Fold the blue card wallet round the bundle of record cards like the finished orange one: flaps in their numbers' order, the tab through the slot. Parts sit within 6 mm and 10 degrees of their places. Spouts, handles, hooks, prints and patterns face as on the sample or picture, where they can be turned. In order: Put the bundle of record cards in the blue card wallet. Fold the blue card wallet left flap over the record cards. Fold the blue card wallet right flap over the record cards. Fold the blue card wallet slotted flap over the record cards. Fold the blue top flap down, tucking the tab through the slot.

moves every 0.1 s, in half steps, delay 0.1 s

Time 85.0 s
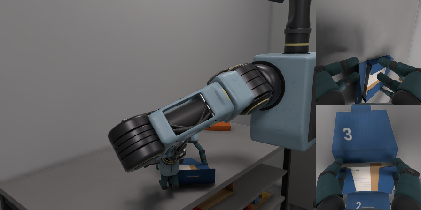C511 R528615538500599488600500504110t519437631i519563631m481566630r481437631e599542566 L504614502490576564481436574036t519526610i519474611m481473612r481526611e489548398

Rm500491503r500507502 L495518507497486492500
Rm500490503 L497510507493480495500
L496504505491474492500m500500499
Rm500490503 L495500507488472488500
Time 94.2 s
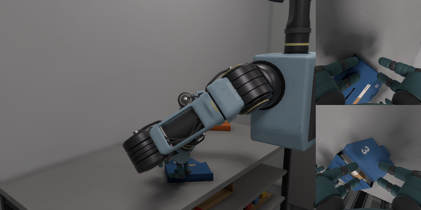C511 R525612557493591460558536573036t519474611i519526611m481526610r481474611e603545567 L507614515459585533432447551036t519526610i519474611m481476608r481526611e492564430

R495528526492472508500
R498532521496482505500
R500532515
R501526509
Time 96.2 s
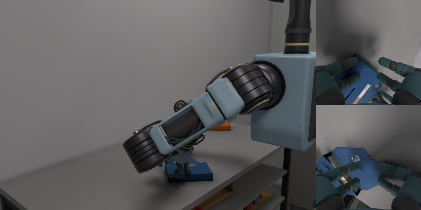C511 R525621562496590456543541580035t519474611i519525610m481526610r481474611e595550561 L507614515458585533432447551036t519526610i519474611m481476608r481526611e492564430

R501504492506500516500
R502504490507500518500
R502504490506500518500
R501502492503500512500
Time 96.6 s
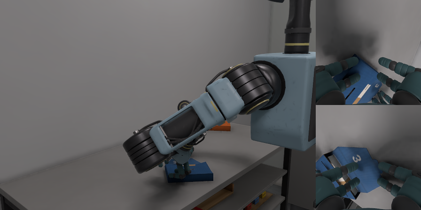C511 R525621561488591460540542582036t519474611i519526611m481526610r481474611e601550564 L507614515459585533432447551036t519526610i519474611m481476608r481526611e492564430

R501502492501500509500i500504502
R502500494492500509500
R502498494483500514500
R504496495477500518500i500502501
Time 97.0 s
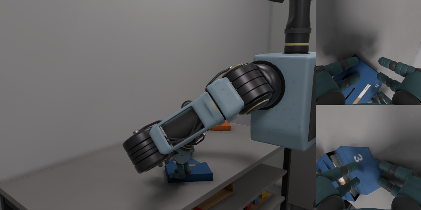C511 R525621560482589459537545582038t519474611i519528612m481526610r481474611e606550566 L507614515459585533432447551036t519526610i519474611m481476608r481526611e492564430

R505494498474500519500
R505494498472498519500i500501500
R504494495475498518500
R503496493483500510500i500500499
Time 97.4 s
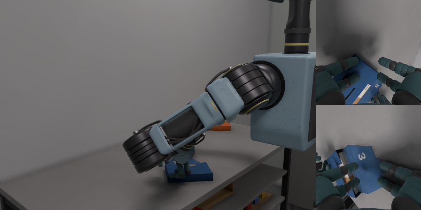C511 R525620560472580446530560574039t519474611i519529613m481526610r481474611e609554566 L507614515459585533432447551036t519526610i519474611m481476608r481526611e492564430

R501498487491500501500i500499498
R498500484504500491500
R496502479514500482500i500498497
R495504476523500477500
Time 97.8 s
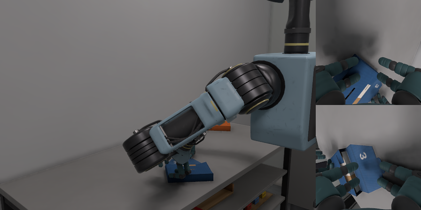C511 R525619560472578444531562572039t519474611i519529613m481526610r481474611e610555566 L507614515459585533432447551036t519526610i519474611m481476608r481526611e492564430

R494506473525498476500i500497496
R494508473522498479500e468478497
R494508473514498482500i500496495
R495506476507498488500
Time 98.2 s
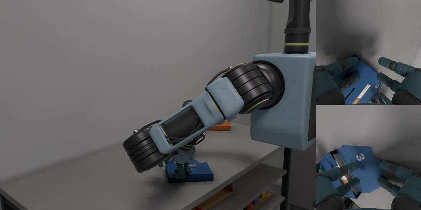C511 R525620559483589458538545580039t519474611i519529613m481526611r481474611e607551566 L507614515459585533433447552036t519526610i519474611m481476608r481526611e492563430

R496504479i500495494
R496500483501498503500
R496496483502498510500i500495494
R497490488504498517500
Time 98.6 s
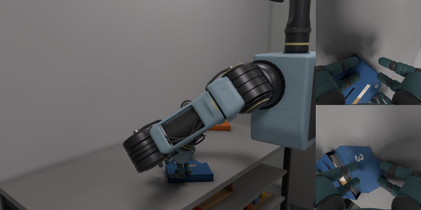C511 R525621559485591461540541582038t519474611i519528612m481526611r481474611e605549566 L507614514459585533432447552036t519526610i519474611m481476608r481526611e492563430

R499486493505494519500
R507488499503484512500i500495494
R516494503500470504500
R527500507498456495500m500502501
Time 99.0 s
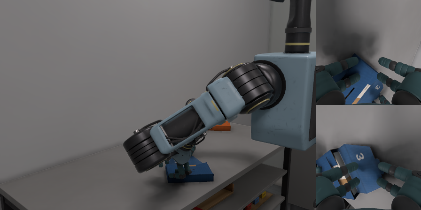C511 R526618559479591463531542585036t519474611i519526610m481524609r481474611e610548569 L507614514459585533432447551036t519526610i519474611m481476608r481526611e492563430

R536502511497446492500
R541502516498444490500m500504502
R541502516498448490500i500499499m500505503
R532508512499462493500i500502502m500503501
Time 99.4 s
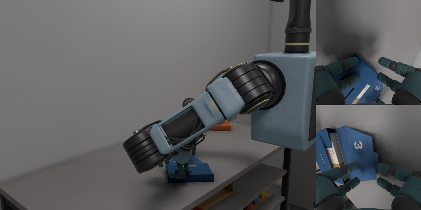C511 R533619561496591458505542591033t519474611i519523607m481526610r481474611e607548567 L507614514459585533432447551036t519526610i519474611m481476608r481526611e492563430

R523514508i500503504m500501500
R516518503501492498500i500503504m500499499
R513520501
R508514501i500501501
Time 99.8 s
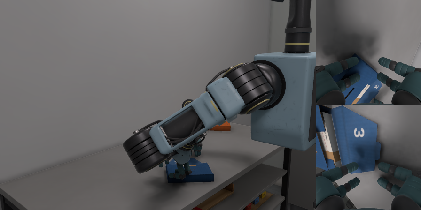C511 R537621562503591458494542590036t519474611i519526610m481527611r481474611e606548567 L507614514459585533432447551036t519526610i519474611m481476608r481526611e492563430

hold
hold
Rm500501501
Ri500502501
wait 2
R496490500498506499500
R489480500497514497500
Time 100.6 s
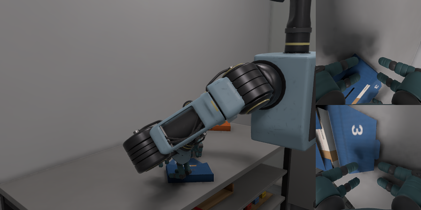C511 R538622562503591458494542591036t519474611i519526610m481526610r481474611e606549567 L507614514459585533432447551036t519526610i519474611m481476608r481526611e492563430

R477480499497530492500
R466490498497544486500
R458496497496554483500i500500499
R458498497496556483500i500499500
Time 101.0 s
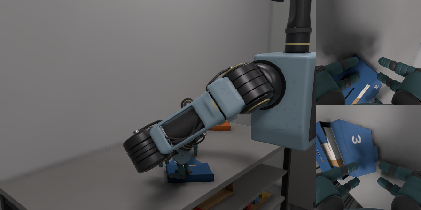C511 R534619562500590456515543589037t519474611i519527611m481526611r481474611e605548566 L507614514459585533432447551036t519526610i519474611m481476608r481526611e492563430

R462502497497550486500
R470508498498542488500
R482514497499526493500
R492518499i500501500
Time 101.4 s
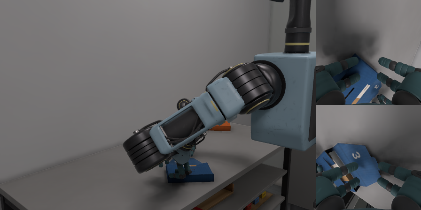C511 R527619561495589455544542579036t519474611i519526611m481526611r481474611e600548564 L507614514459585533432447551036t519526610i519474611m481476608r481526611e492563430

R498514499
R500508500
hold
R500504500
hold
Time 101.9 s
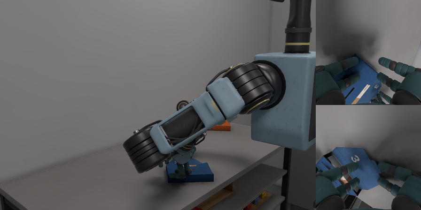C511 R526621561494589456547542578035t519474611i519525610m481526611r481474611e599549563 L507614514459585533432447551036t519526610i519474611m481476608r481526611e492563430

Ri500502502
Ri500503502
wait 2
R501504498505500509500i500504503
R502504496508500517500
R503504493509500519500
R503504493506498516500
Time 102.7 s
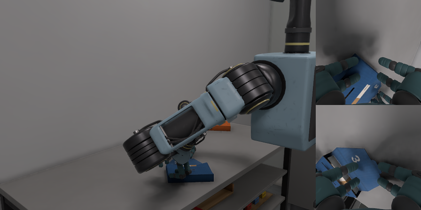C511 R526621560490590458545541579036t519474611i519526610m481526611r481474611e602549565 L507614514459585533432447551036t519526610i519474611m481476608r481526611e492563430

R503504493504498511500
R503504493501500507500i500503502
R502504494500500504500 Lm500472508
hold
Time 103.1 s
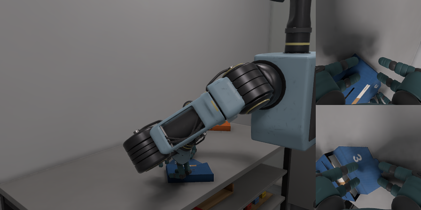C511 R526621559483591462542542581037t519474611i519527611m481526611r481474611e607550567 L507614514459585533432447551036t519526610i519474611m481476608r481526611e492563430

hold
hold
Ri500502501
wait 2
R501504498497500503500i500501501
R502502496493500506500
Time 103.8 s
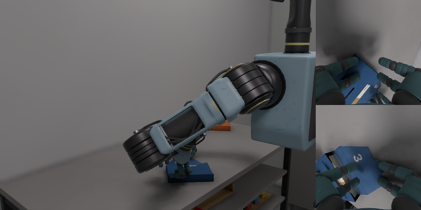C511 R526621559482591462541542581037t519474611i519527611m481526611r481474611e608550567 L507614514459585533432447551036t519526610i519474611m481476608r481526611e492563430

R503500497489498510500i500501500m500501500
R503498497485498515500
R503496497481498518500
R503496497479498519500
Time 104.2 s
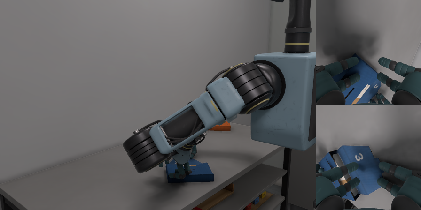C511 R527621559476587456538550578038t519474611i519528612m481526610r481474611e610551568 L507614514459585533432447551036t519526610i519474611m481476608r481526611e492563430

R503494497477498518500i500500499
R503496497477498518500i500499499
R502496494
Ri500498498
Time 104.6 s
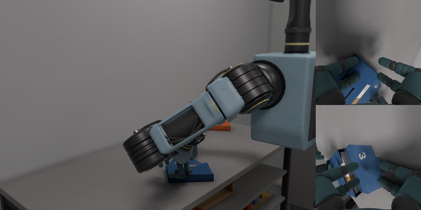C511 R527619559468577445531564571038t519474611i519528612m481526610r481474611e614554567 L507614514459585533432447551036t519526610i519474611m481476608r481526611e492563430

R501500494497500503500m500502501
Ri500498497
Ri500497497m500502502
Ri500497497
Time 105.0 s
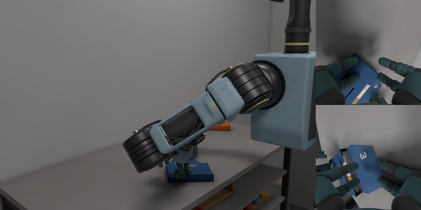C511 R527619559466575444530565569038t519474611i519528612m481526610r481474611e615555567 L507614514459585533432447551036t519526610i519474611m481476608r481526611e492563430

hold
hold
Ri500499498m500502501
hold
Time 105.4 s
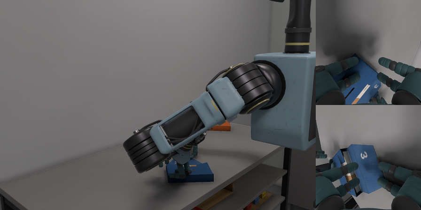C511 R527619559466575444530566569036t519474611i519526610m481526611r481474611e615555567 L507614514459585533432447551036t519526610i519474611m481476608r481526611e492563430

hold
Rm500503501
Ri500500499
hold
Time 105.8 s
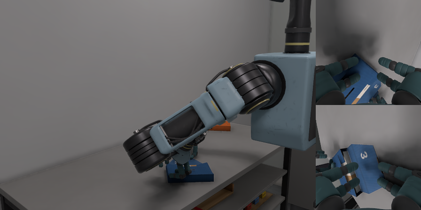C511 R527619559466575443530566569036t519474611i519525610m481526610r481474611e615555567 L507614514459585533432447551036t519526610i519474611m481476608r481526611e492563430

Rm500503502
R499502497i500501500
R500502496499500497500
R499502491501500494500
R498504488507500488500i500501500
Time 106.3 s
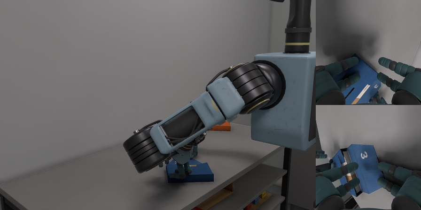C511 R527619559466575443530565569036t519474611i519526610m481526611r481474611e615555567 L507614514459585533432447551036t519526610i519474611m481476608r481526611e492563430

R496504485515500480500
R496506483524498475500i500501501
R496508483526498474500
R496508489523498477500m500500499
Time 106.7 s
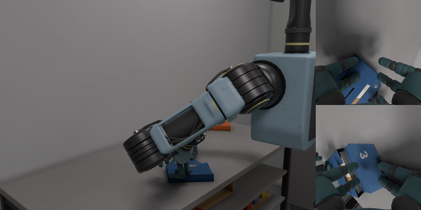C511 R527620557475583450537556574036t519474611i519526610m481528612r481474611e612552567 L507614514459585533432447551036t519526610i519474611m481476608r481526611e492563430

R496506494516500483500i500502501m500499499
R499506497509500489500
Rm500499499
Ri500502501
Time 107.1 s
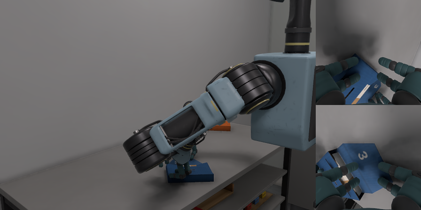C511 R527621555485590460542543580036t519474611i519526610m481527611r481474611e607550567 L507614514459585533432447551036t519526610i519474611m481476608r481526611e492563430

hold
R500502500498500499500
Ri500502502
hold
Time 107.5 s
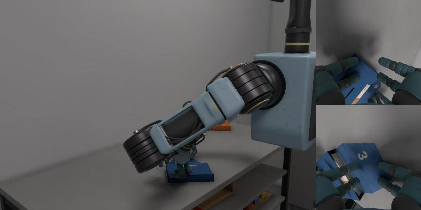C511 R527621555486590460543542580036t519474611i519526610m481526611r481474611e607550567 L507614514459585533432447551036t519526610i519474611m481476608r481526611e492563430

hold
R501500503502500505500
R501496503506500511500
R501490507508500517500
R504486511509498519500i500502501
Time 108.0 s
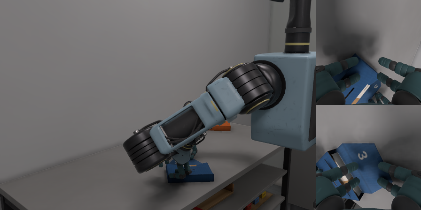C511 R527621556483591461542542581037t519474611i519527611m481526611r481474611e608550567 L507614514459585533432447551036t519526610i519474611m481476608r481526611e492563430

R512488512505486513500i500501500
R521494511501472503500i500499499
R531498513498456495500
R537500516497448492500
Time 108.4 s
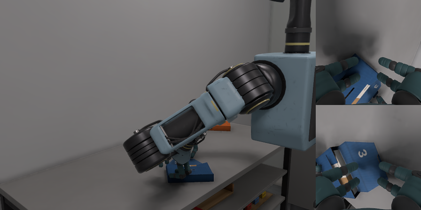C511 R529619558479591463532542585038t519474611i519528612m481526611r481474611e613549569 L507614514459585533432447551036t519526610i519474611m481476608r481526611e492563430

R539502515498444490500
R538504512499448491500
R531508509499462493500
R524514506500480496500
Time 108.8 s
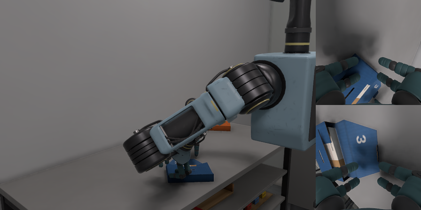C511 R536619560496591458505542591037t519474611i519527611m481526611r481474611e610548568 L507614514459585533432447551036t519526610i519474611m481476608r481526611e492563430

R516518503
R513520501
R506514501500500500500
hold
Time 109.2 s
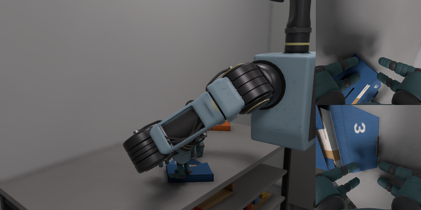C511 R539622561502591458498542591037t519474611i519527611m481526611r481474611e610549568 L507614514459585533432447551036t519526610i519474611m481476608r481526611e492563430

hold
Rm500501501
Lm500473508
Ri500502501
Rm500502501
Rm500502502
Ri500503502
hold
Rm500503502
Ri500503502
R500502496498498499500
R499502491
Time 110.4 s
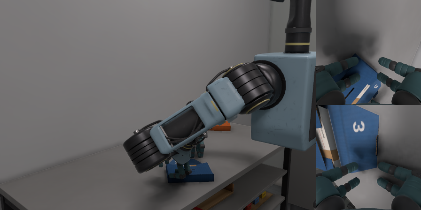C511 R540622561501591458498542591036t519474611i519526610m481526610r481474611e610549568 L507614514459585533432447551036t519526610i519474611m481476608r481526611e492563430

R499502487498498499500i500503502
R500504485
R500504485
R501502487e501494503
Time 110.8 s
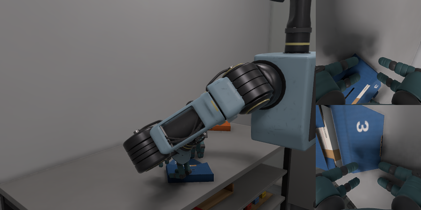C511 R540622559502591458497542591037t519474611i519527611m481527611r481474611e610549568 L507614514459585533432447551036t519526610i519474611m481476608r481526611e492563430

R499496491494500499500
R499490491487498499500
R501484492478498499500i500501500m500500499
R501476492475500498500i500499499m500499499
